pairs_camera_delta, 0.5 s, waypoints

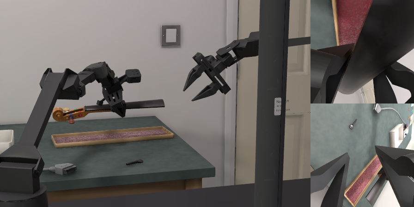R 107 -31 1559, -74 67 -3, -64 -72 -28, 40. L -114 29 1775, 33 69 64, -26 -59 77, 26. Camera 461, -1 -98 -18

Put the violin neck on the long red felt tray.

R: position x=+0 y=+0 z=+0 | L: position x=+3 y=+50 z=+27 rotation rx=+1.4 ry=-1.8 rz=+0.4 grip=-10
